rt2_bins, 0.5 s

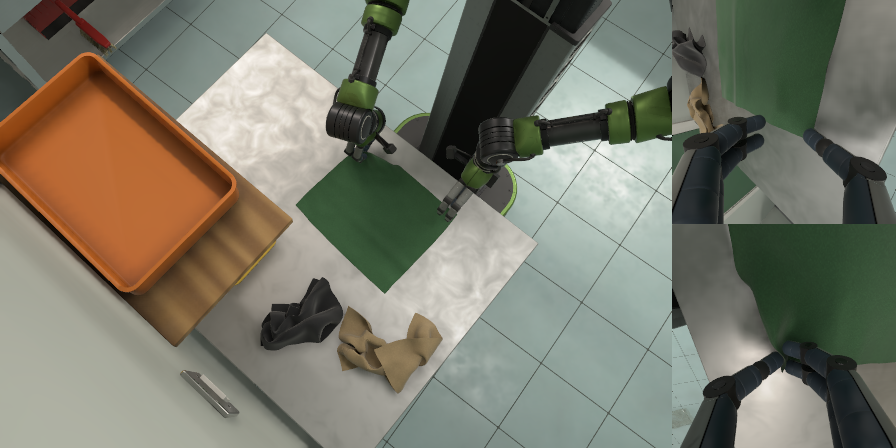R 263 -123 839, 7 0 -100, 100 0 7, 0, tips 0 -9 143, 12 7 146, -12 7 145. L 248 127 865, 63 0 -78, -78 0 -63, 41, tips 0 30 145, 12 -28 146, -12 -29 146. Base. Camera 729 210 2141, -21 -19 -96, -66 75 0

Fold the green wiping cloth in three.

0 122 128 128 128 128 128 167 128 122 129 128 134 127 128 137 129 129 128 140 128 148 128 169 128 128 128 128 128 128 128 128 128 128 128 128
